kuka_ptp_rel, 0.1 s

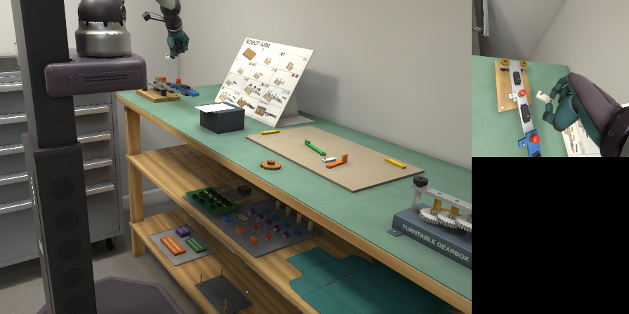R joints -55 48 -15 85 52 16 -48, 494 460 1027, 0 0 -100, 65 76 0, 4, tips 18 33 107, 18 58 108, 6 45 63, -10 43 56, -22 42 51. Torso joints 816. Base. Camera -318 -1171 1301, 53 77 -36, 83 -56 4

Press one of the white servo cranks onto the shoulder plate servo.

PTP_REL {A1 0.06, A2 -0.06, A3 0.06, A4 0.06, A5 0.02, A6 -0.03, A7 -0.08}
GRIP(0.0)
SET_base({forward -0.1, left 5.7, turn_left 0.00})
